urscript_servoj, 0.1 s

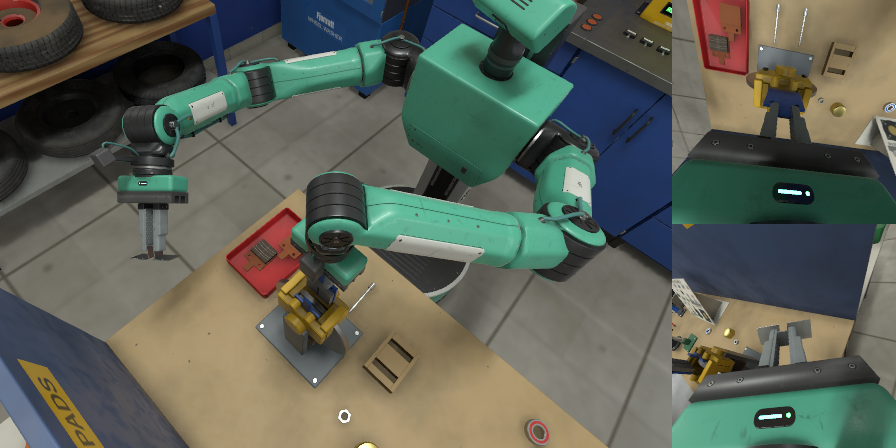R joints 83 34 -53 64 -91 62 -1, 856 -220 293, 60 59 -54, 52 -80 -29, 14. L joints 113 9 -91 54 -73 105 -134, 701 48 326, 0 0 -100, 1 100 0, 17. Torso joints 501. Base. Camera 902 182 909, -43 -28 -86, -66 74 9
servoj([1.4532, 0.5874, -0.9314, 1.1178, -1.5956, 1.0861, -0.0178]) # right
rq_move(222) # right
servoj([1.9716, 0.1644, -1.5920, 0.9468, -1.2737, 1.8261, -2.3376]) # left
rq_move(215) # left
set_torso([0.501])
set_base([0.000, 0.000, 0.0000])

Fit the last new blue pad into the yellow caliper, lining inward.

servoj([1.4531, 0.5879, -0.9313, 1.1189, -1.5958, 1.0858, -0.0170]) # right
rq_move(255) # right
servoj([1.9627, 0.1728, -1.5931, 0.9688, -1.2768, 1.8153, -2.3270]) # left
rq_move(254) # left
set_base([0.000, 0.000, 0.0001])
